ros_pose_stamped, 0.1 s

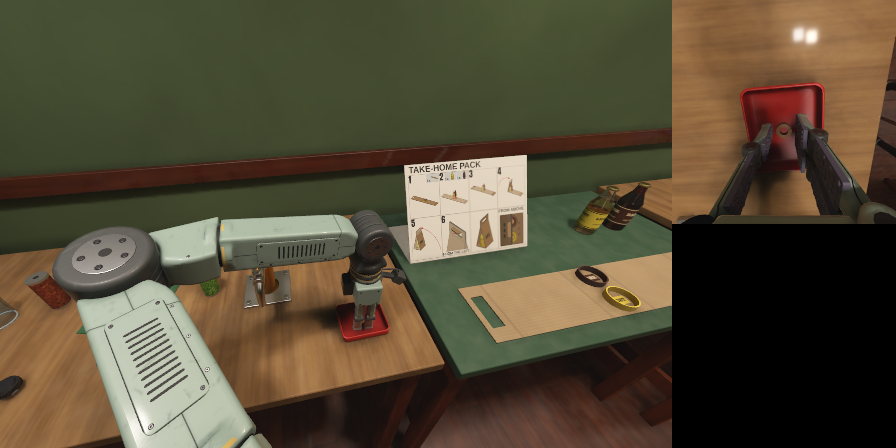R 579 -156 826, 0 0 -100, -100 10 0, 29. Base. Camera 241 -19 1362, 78 -18 -60, -22 -98 0
pose: {position: {x: 0.5791, y: -0.1564, z: 0.8255}, orientation: {x: -0.672, y: 0.741, z: 0.000, w: 0.001}}
gripper: {position: 0.0287}
base: {forward: 0.0000, left: 0.0000, turn_left: 0.000}

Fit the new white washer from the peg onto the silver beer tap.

pose: {position: {x: 0.5791, y: -0.1564, z: 0.8364}, orientation: {x: -0.694, y: 0.720, z: 0.000, w: 0.002}}
